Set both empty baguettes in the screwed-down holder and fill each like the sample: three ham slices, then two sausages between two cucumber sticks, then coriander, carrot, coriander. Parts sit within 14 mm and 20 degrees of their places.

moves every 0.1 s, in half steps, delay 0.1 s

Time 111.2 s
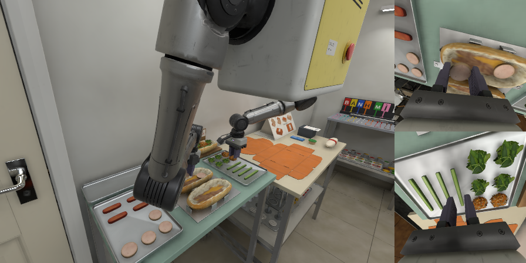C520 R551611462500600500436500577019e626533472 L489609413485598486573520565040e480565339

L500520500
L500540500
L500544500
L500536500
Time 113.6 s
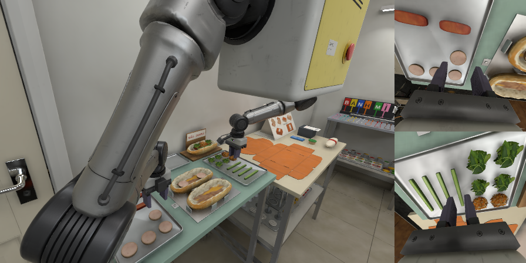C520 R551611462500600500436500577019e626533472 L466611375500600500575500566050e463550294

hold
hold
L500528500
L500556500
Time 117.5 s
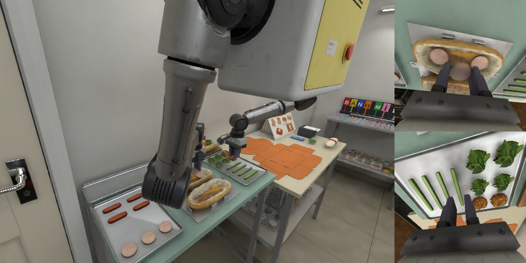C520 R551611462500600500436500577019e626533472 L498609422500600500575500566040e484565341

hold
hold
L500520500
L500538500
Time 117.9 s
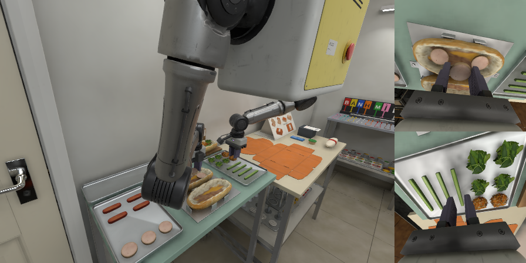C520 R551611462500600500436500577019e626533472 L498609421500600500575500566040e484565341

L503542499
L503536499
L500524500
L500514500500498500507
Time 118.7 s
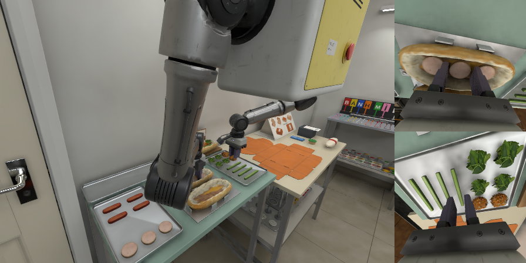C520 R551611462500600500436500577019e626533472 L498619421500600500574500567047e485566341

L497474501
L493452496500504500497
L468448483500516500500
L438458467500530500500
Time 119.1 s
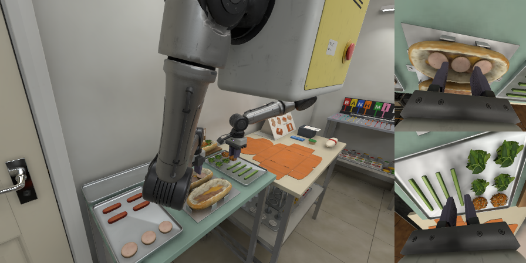C520 R551611462500600500436500577019e626533472 L496611420500600500578500563047e482565339

L415476455500538500500e415480455
L408492448500540500497e409472449
L409500449500540500500
L413500451500540500497
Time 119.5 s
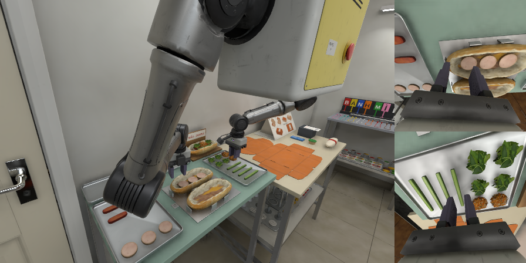C520 R551611462500600500436500577019e626533472 L477608409500600500592500538042e464560329

L415500455500538500500
L419500457500538500497
L425502458500538500500
L429500459500538500497
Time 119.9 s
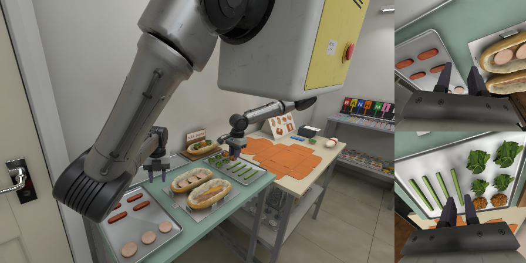C520 R551611462500600500436500577019e626533472 L462608401500600500599500514036e454554321

L431500460500540500500
L433500463500540500497
L438502467500538500500
L442502469500538500500
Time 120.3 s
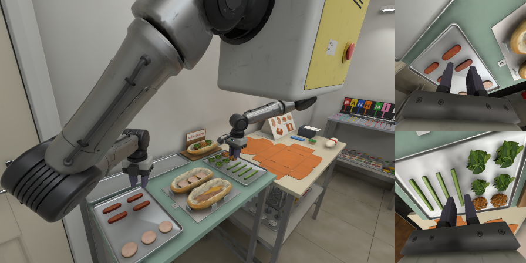C520 R551611462500600500436500577019e626533472 L447608393500600500599500485030e443545314

L446504469500540500500
L447506472500540500500
L452508475500538500500
L456510475500538500500
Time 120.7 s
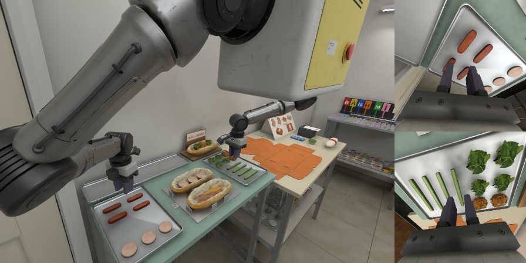C520 R551611462500600500436500577019e626533472 L434609386500600500589500454030e435536308

L463510477500540500500
L467508482500538500500
L475506487500534500500
L484504492499530502500
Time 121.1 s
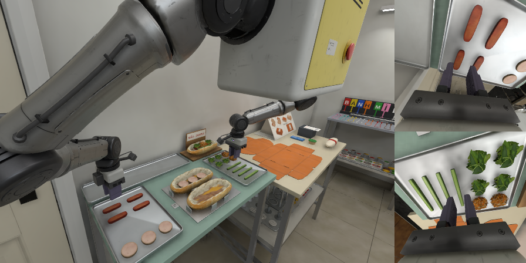C520 R551611462500600500436500577019e626533472 L428611382501600500575500433030e433533307

L493502496500518500500
L498500499500506500500
hold
L500500500
L500504500
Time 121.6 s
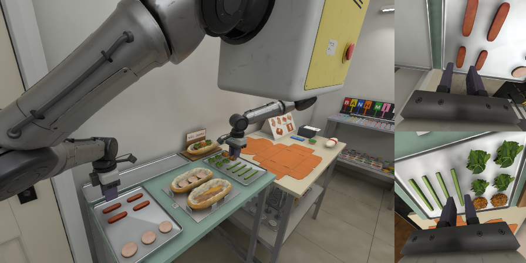C520 R551611462500600500436500577019e626533472 L426611381500600500567500425030e432531307

L501528498
L501552498500502500500
L503560499
L502550501
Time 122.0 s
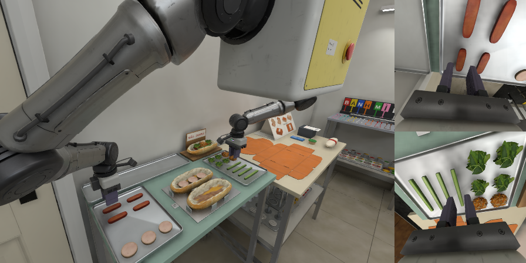C520 R551611462500600500436500577019e626533472 L426618381500600500566500425030e434535309

L500534500
L498520499
hold
hold
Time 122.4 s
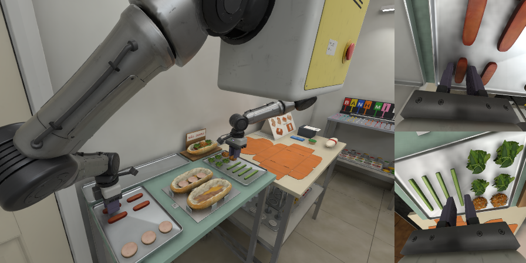C520 R551611462500600500436500577019e626533472 L426625381500600500566500425030e436537311

L500500500500500500497
L500500500
hold
L500500500500500500497
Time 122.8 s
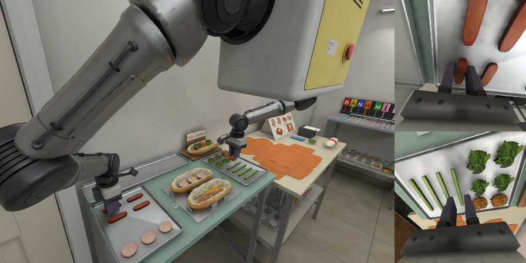C520 R551611462500600500436500577019e626533472 L426625381500600500566500425027e436537311

hold
L500500500500500500497
hold
L500500500500500500497
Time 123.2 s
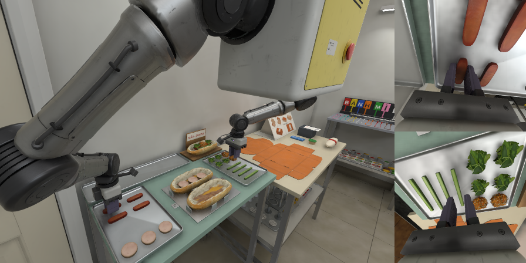C520 R551611462500600500436500577019e626533472 L426625381500600500566500425020e436537311

hold
L500500500500500500497
hold
L500500500500500500497
L500494500500500500497
L500474500500500500497
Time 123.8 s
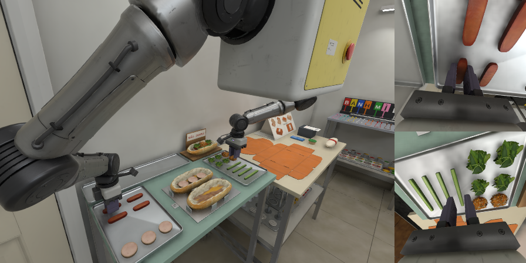C520 R551611462500600500436500577019e626533472 L426625381500600500566500425018e435537311

L502450504500500500497
L517432511
L537426520500500500497
L564446533
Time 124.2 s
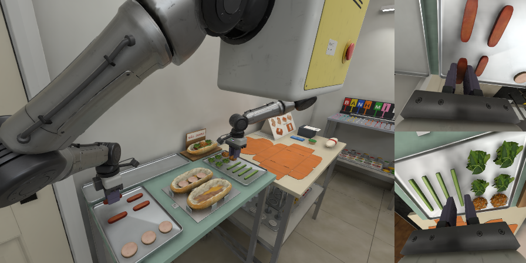C520 R551611462500600500436500577019e626533472 L429614382500600500566500425017e433534309

L580472542
L589492546
L591500547
L591504547
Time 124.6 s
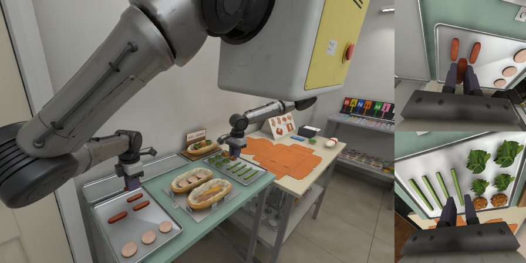C520 R551611462500600500436500577019e626533472 L446608391500600500566500425017e435537312

L590502548
L588502547
L588502545
L589502546
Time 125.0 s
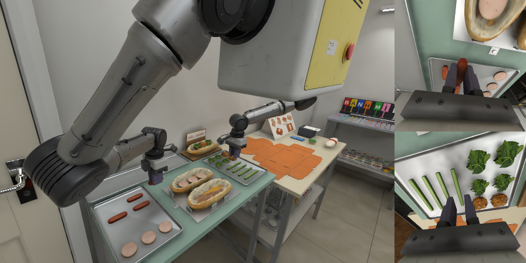C520 R551611462500600500436500577019e626533472 L467609402500600500566500425017e444548325

L588502545
L585500545
L578500541
L566500534
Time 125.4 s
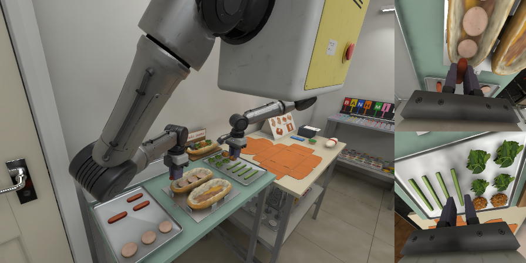C520 R551611462500600500436500577019e626533472 L485609412500600500566500425017e454555337

L548502525500498500500
L525500513
hold
hold
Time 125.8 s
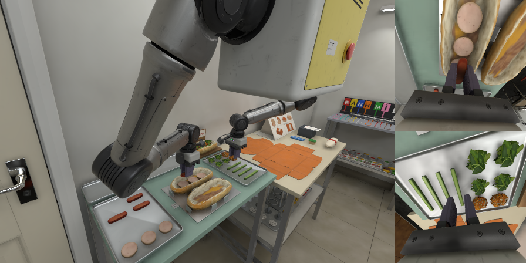C520 R551611462500600500436500577019e626533472 L492609416500600500567500426017e459557341

hold
L500520500
L500538500
L500542500
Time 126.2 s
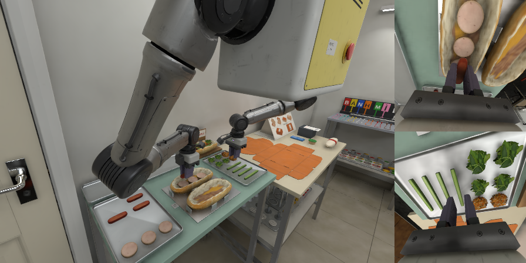C520 R551611462500600500436500577019e626533472 L491613415500600500567500426017e459557341

L500534500
L500524500
L502514501500500500508
hold
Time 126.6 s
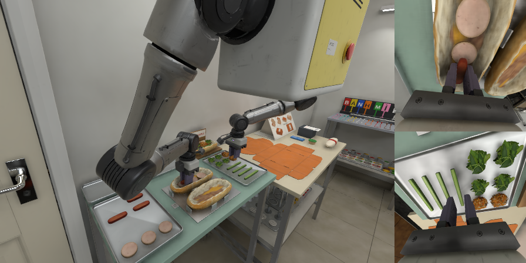C520 R551611462500600500436500577019e626533472 L492619415500600500567500426017e461558341

hold
hold
hold
hold
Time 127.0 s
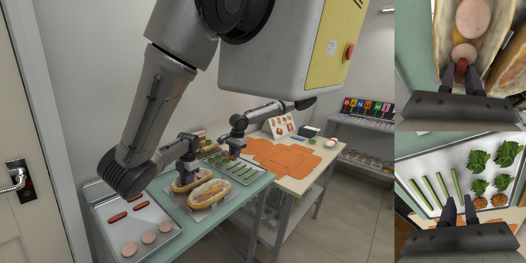C520 R551611462500600500436500577019e626533472 L492619415500600500567500426025e461558341

L498496499
L498474499
L492454498
L465450488500500500503
L432460472
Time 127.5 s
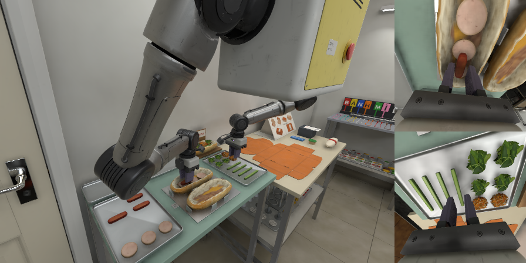C520 R551611462500600500436500577019e626533472 L490612415500600500567500426025e457556339

L410478463
L402492461
L404500462
L408500462
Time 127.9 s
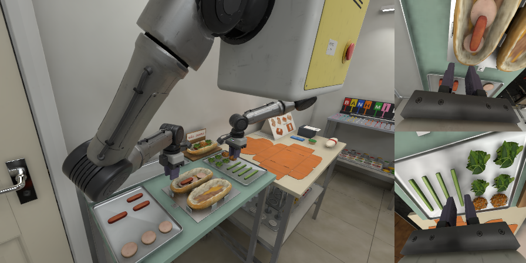C520 R551611462500600500436500577019e626533472 L474608408500600500567500426025e448551332

L412504464
L415508466
L423510469
L432512472
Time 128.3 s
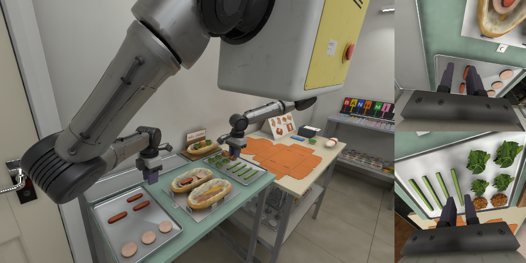C520 R551611462500600500436500577019e626533472 L455609401500600500567500426028e440544322

L447512479
L462510486
L479506492
hold
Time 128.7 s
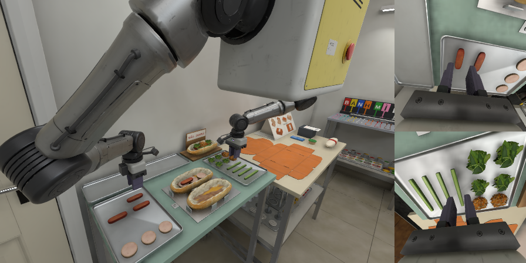C520 R551611462500600500436500577019e626533472 L443611396500600500567500426028e437540318

hold
hold
L501528498500502500500
L501554498
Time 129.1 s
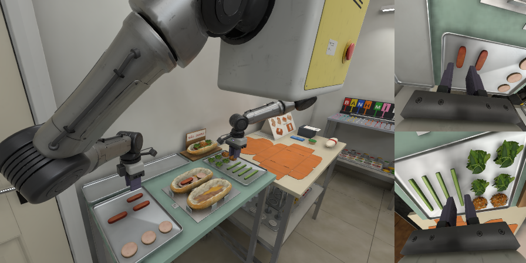C520 R551611462500600500436500577019e626533472 L442613395500600500566500425028e437541318

L503560499
L502548501502502501500
L499534502
L500520500
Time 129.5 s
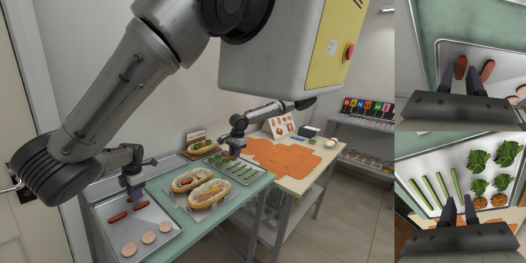C520 R551611462500600500436500577019e626533472 L442623395500600500565500424028e440544320

hold
hold
L500500500500500500497
hold
hold
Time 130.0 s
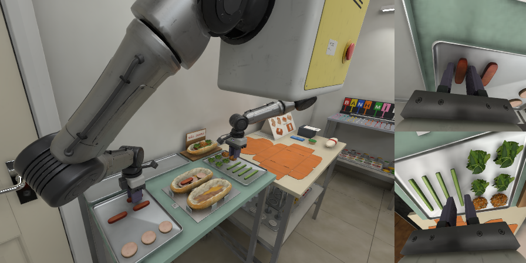C520 R551611462500600500436500577019e626533472 L442625395500600500565500424028e441545321

L500500500500500500497
hold
L500500500500500500497
hold
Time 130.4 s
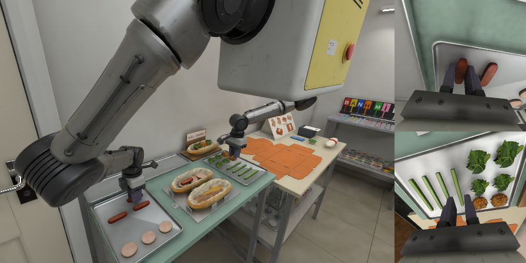C520 R551611462500600500436500577019e626533472 L442625395500600500565500424020e441545321

L500500500500500500497
hold
L500500500500500500497
hold
L500500500500500500497
